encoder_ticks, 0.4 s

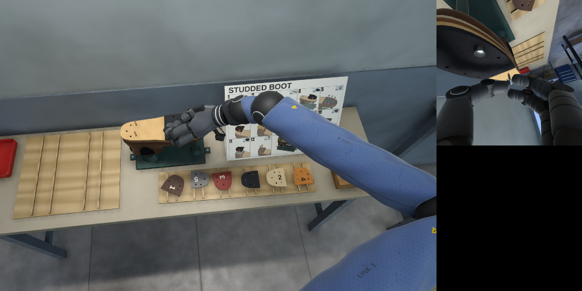R joints 89 71 -104 113 -30 23 -7, 718 -252 1021, 20 78 -59, -86 43 28, 1, tips 0 -12 159, 15 14 161, -15 8 159. Torso joints 757. Base. Camera 197 -320 1898, 45 -7 -89, -12 -99 2
3061,2857,866,3335,1706,2306,1970,1,0,-12,159,15,14,161,-15,8,159,757,0,0,2048

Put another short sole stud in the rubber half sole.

3054,2856,864,3331,1710,2302,1964,0,0,-10,157,15,10,159,-15,8,159,757,0,0,2048
